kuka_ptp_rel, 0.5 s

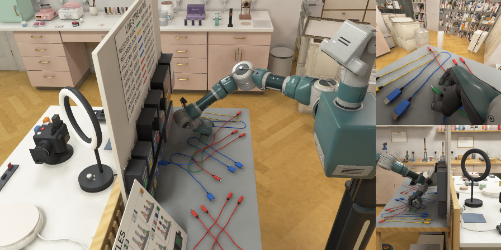R joints 85 41 -120 67 -99 103 24, 514 -428 16, 12 -52 -85, -97 -24 1, 12, tips 17 28 106, 18 66 108, 6 44 74, -10 40 66, -21 39 60. Torso joints 731. Base. Camera 433 865 972, 9 -81 -58, -100 -9 -3

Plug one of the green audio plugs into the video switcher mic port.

PTP_REL {A1 -2.06, A2 -1.07, A3 -0.05, A4 -2.68, A5 -0.24, A6 -1.74, A7 -0.75}
GRIP(11.4)
